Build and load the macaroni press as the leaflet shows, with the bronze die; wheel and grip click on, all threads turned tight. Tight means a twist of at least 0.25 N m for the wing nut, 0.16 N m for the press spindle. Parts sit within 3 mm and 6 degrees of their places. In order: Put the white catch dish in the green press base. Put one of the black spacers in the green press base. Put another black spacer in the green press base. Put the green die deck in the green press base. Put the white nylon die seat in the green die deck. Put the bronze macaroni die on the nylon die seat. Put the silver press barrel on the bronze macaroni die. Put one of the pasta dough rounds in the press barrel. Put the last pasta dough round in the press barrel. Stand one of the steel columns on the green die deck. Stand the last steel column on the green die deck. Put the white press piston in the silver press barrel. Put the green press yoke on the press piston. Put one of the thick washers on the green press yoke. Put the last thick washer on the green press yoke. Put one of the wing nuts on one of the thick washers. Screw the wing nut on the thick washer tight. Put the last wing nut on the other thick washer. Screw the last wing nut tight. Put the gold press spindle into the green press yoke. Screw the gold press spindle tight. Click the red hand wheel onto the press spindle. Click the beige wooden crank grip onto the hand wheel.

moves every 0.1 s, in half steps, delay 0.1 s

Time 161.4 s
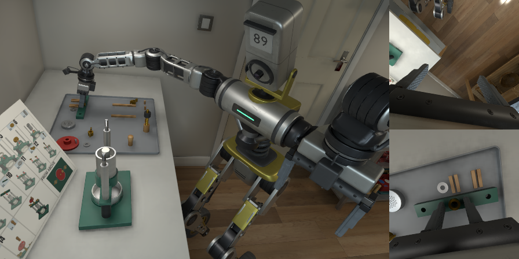C534 R395678521483598496482501598042e476612533 L568587326500600500569500428110e627557360

hold
R500500500500500500460
R500500500500500500460
R500500500500500500475
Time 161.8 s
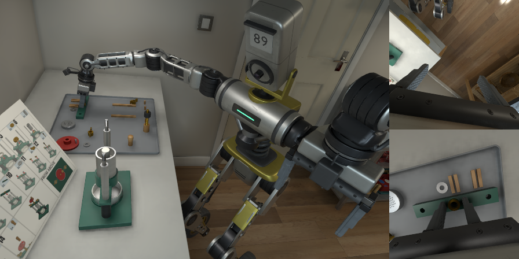C534 R395678521483598496482500598025e475612533 L568587326500600500569500428110e627557360

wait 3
R500482500
R500460500
R502428496501500501500
R507404485
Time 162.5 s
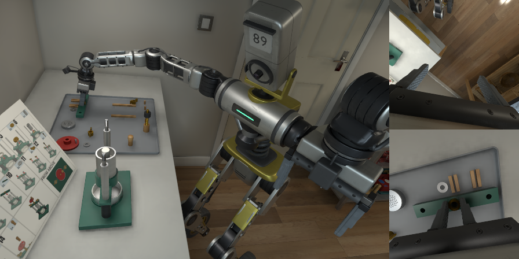C534 R395675522483598497482500598026e476611533 L568587326500600500569500428110e627558360

R522402457
R537416426
R546430406500498500500
R550438399
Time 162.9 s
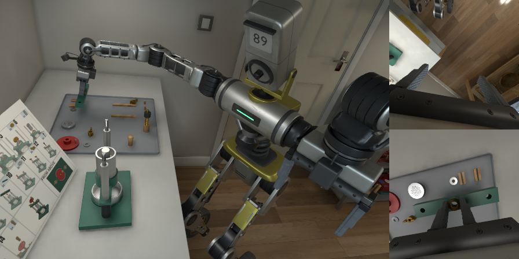C534 R400657513483598498482499598026e478609536 L568586326500600500569500428110e627557360

R550442396
R552442395497498500500
R552442395
R552440395
